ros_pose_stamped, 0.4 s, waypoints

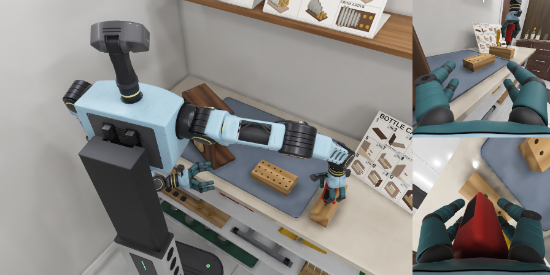R 255 -638 156, 4 1 -100, 87 50 4, 54, tips 19 -35 131, 19 35 131, -19 36 131, -19 -35 131. L 214 -156 109, 48 -88 0, -88 -48 -1, 86, tips 19 51 131, 19 -51 131, -19 -51 131, -19 51 131. Base. Camera -637 -592 1291, 63 32 -71, 38 -92 -8
right_pose: {position: {x: 0.2549, y: -0.6378, z: 0.1557}, orientation: {x: 0.500, y: 0.866, z: 0.013, w: 0.017}}
right_gripper: {position: 0.0542}
right_thumb: {thumb_x: 0.0187, thumb_y: -0.0351, thumb_z: 0.1308}
right_index: {index_x: 0.0186, index_y: 0.0352, index_z: 0.1311}
right_middle: {middle_x: -0.0186, middle_y: 0.0355, middle_z: 0.1312}
right_ring: {ring_x: -0.0186, ring_y: -0.0352, ring_z: 0.1310}
left_pose: {position: {x: 0.2142, y: -0.1557, z: 0.1090}, orientation: {x: 0.606, y: -0.361, z: 0.611, w: 0.359}}
left_gripper: {position: 0.0863}
left_thumb: {thumb_x: 0.0185, thumb_y: 0.0513, thumb_z: 0.1310}
left_index: {index_x: 0.0186, index_y: -0.0512, index_z: 0.1311}
left_middle: {middle_x: -0.0186, middle_y: -0.0511, middle_z: 0.1314}
left_ring: {ring_x: -0.0186, ring_y: 0.0515, ring_z: 0.1311}
base: {forward: 0.0000, left: 0.0000, turn_left: 0.000}

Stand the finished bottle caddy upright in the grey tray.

right_pose: {position: {x: 0.2545, y: -0.6361, z: 0.2568}, orientation: {x: 0.500, y: 0.866, z: 0.014, w: 0.016}}
right_gripper: {position: 0.0540}
right_thumb: {thumb_x: 0.0191, thumb_y: -0.0350, thumb_z: 0.1309}
right_index: {index_x: 0.0186, index_y: 0.0356, index_z: 0.1315}
right_middle: {middle_x: -0.0186, middle_y: 0.0356, middle_z: 0.1313}
right_ring: {ring_x: -0.0186, ring_y: -0.0351, ring_z: 0.1311}
left_pose: {position: {x: 0.2156, y: -0.1532, z: 0.1144}, orientation: {x: 0.591, y: -0.377, z: 0.622, w: 0.349}}
left_index: {index_x: 0.0186, index_y: -0.0509, index_z: 0.1312}
left_middle: {middle_x: -0.0186, middle_y: -0.0508, middle_z: 0.1314}
left_ring: {ring_x: -0.0186, ring_y: 0.0511, ring_z: 0.1312}
